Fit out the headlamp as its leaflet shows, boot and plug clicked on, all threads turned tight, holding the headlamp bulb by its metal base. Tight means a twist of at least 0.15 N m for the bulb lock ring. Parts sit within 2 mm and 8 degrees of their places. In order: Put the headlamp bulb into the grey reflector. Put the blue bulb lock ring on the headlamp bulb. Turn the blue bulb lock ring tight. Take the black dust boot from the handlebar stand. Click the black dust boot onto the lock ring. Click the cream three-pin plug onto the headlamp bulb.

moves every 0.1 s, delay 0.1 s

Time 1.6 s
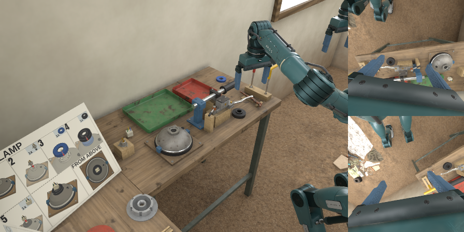C538 R666635531500600500407500463110e740593534 L573653491500600500407500463110e595611420

hold
B500501500
B501504501
B502507502
B503511503
B504515504
B505519505
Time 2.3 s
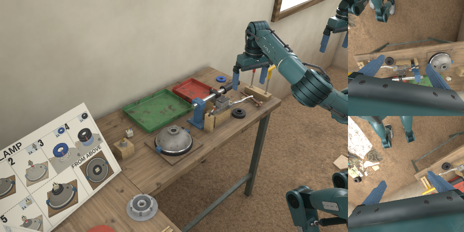C538 R662635530500600500407500463110e735593533 L569653489500600500407500463110e591611419

B506522506
B507524507
B508527508
B509530509
B509532509
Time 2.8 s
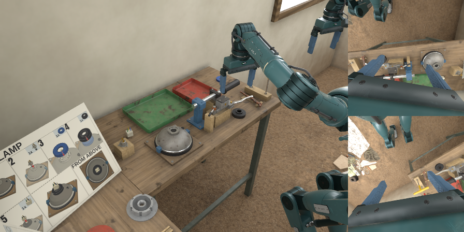C538 R646635528500600500408500460110e718593532 L554653484500600500408500460110e578611414

B509533509
B510535510
B510537511
B510538511
B510538511
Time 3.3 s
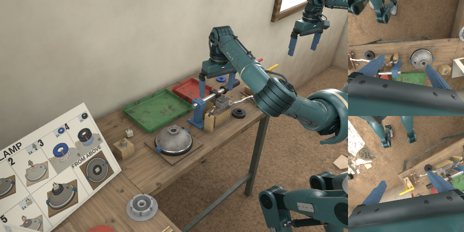C538 R624635523500600500410500457110e695593530 L533653476500600500410500457110e559611406

B511539511
B511539510
B511538510
B510537510
B510535510
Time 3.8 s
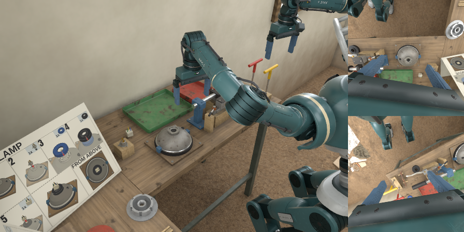C538 R599635517500600500412500453110e671593527 L511653466500600500412500453110e540611398

B509534510
B509532510
B508530509
B508528508
B507525507
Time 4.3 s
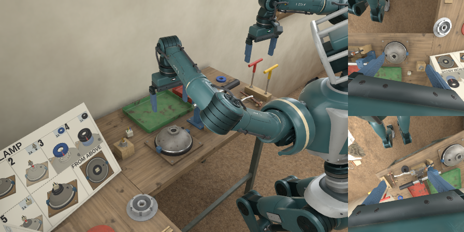C538 R579635510500600500413500450110e650593523 L492653457500600500413500450110e524611390

B506522506
B505518505
B504515504
B504512503
B503508502
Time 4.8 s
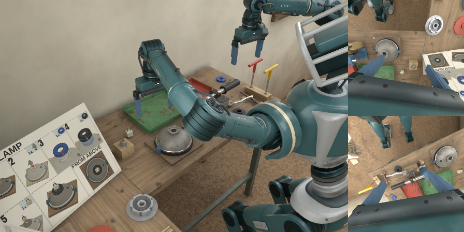C538 R567635506500600500414500448110e639593521 L482653451500600500414500448110e515611385

B501504501
hold
hold
hold
hold
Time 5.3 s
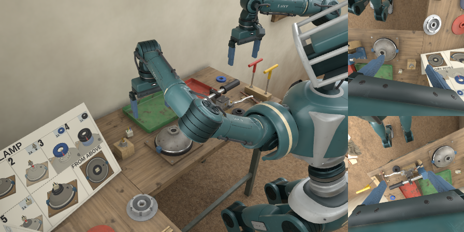C538 R565635506500600500415500448110e638593521 L480653450500600500415500448110e515611385

L493499504500502500460
L484498510500505500460
L475506515500509500460
L469516518500511500460
L467524519500512500460
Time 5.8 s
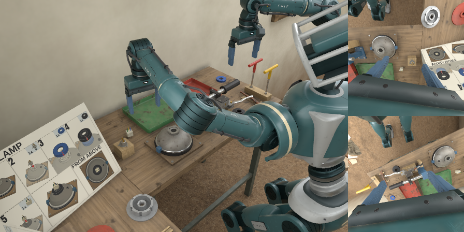C538 R565635506500600500415500448110e638593521 L470656456501600499409500459079e510611393

L469529519501512501460
L472533518501513501500
L474537515500513501500
L477540513500512501500
L480541512501512500500
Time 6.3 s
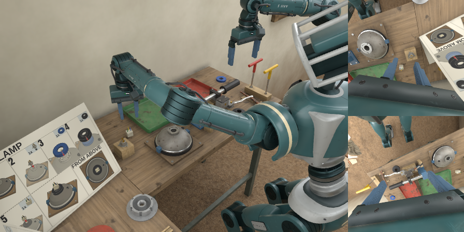C538 R565635506500600500415500448110e638593521 L456675465500600499402500481039e502616406

L482540511501512500500
L484539510501512501500
L488531508501509501500
L493521505501506500500
L497510503
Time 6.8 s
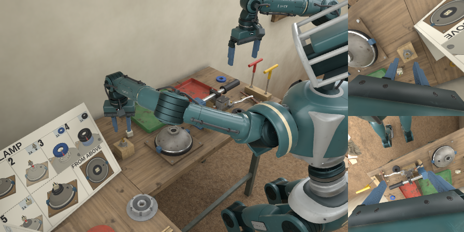C538 R565635506500600500415500448110e638593521 L448693469501600500400501499039e497623414

L499503501500501501500
hold
hold
hold
L499509498
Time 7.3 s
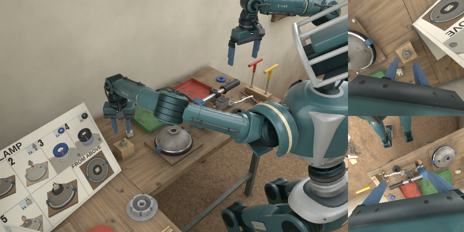C538 R565635506500600500415500448110e638593521 L448693470500600500400500500039e497624415

L498518496
L498523496
L499522498
L500521500
L500518500e498504504
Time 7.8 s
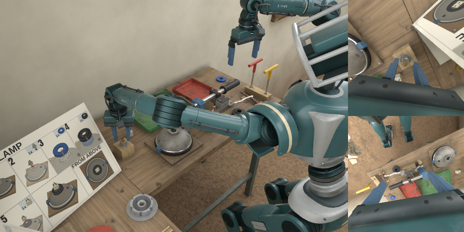C538 R565635506500600500415500448110e638593521 L447704468500600500400500500039e496628415

L500510500e499501503
Le500500501
L500500500
L500500500500500500461
hold
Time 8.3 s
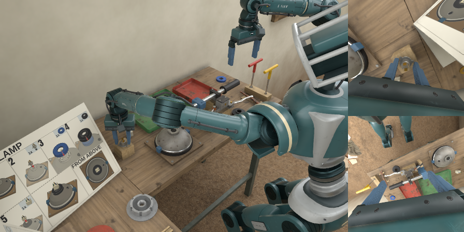C538 R565635506500600500415500448110e638593521 L447707468500600500400500500033e495628416

hold
hold
hold
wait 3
L500491500
L500479500
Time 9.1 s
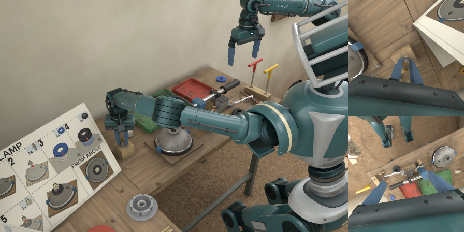C538 R565635506500600500415500448110e638593521 L447707468500600500400500500020e496627415

L500466500500503500500
L503460500500508500500
L516465504500516500500
L531474508500524500500
L540482510499528500500
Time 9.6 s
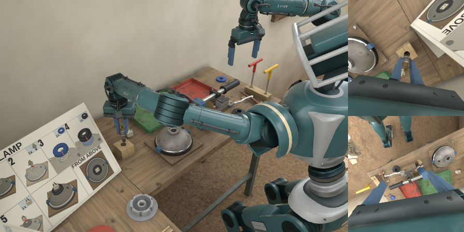C538 R565635506500600500415500448110e638593521 L452689470499600500402499518020e499622410

L543487511499529499500
L545491512500529499500e505493491
L545493512500528500500
L545495512500528500500
L545497513500528499500
